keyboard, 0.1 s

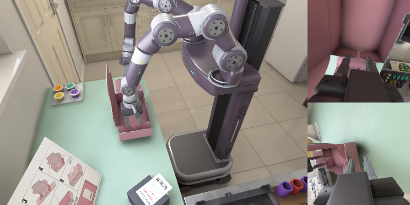R -199 745 1028, -15 76 -63, -15 61 78, 30. L -122 751 669, -1 100 0, 98 1 18, 48. Base. Camera 833, -2 68 73, 100 3 0

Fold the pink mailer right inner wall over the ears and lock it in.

R> d1 s6 k1
